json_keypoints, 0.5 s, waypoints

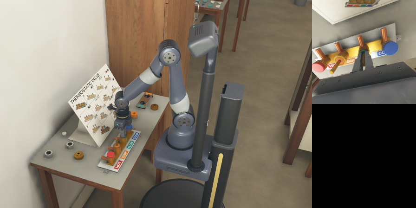R 349 110 73, 1 0 -100, 0 -100 0, 9. Base. Camera -205 1280 1218, 25 -77 -59, -95 -32 3
{"arm": {"points": [348.2, 109.4, 193.5, 348.9, 124.0, 73.5, 348.8, 95.1, 73.5]}, "base": [0.0, 0.0, 0.000]}

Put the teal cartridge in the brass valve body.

{"arm": {"points": [348.9, 109.9, 192.9, 348.8, 150.9, 72.8, 348.5, 68.7, 73.0]}, "base": [-0.2, -0.3, 0.000]}
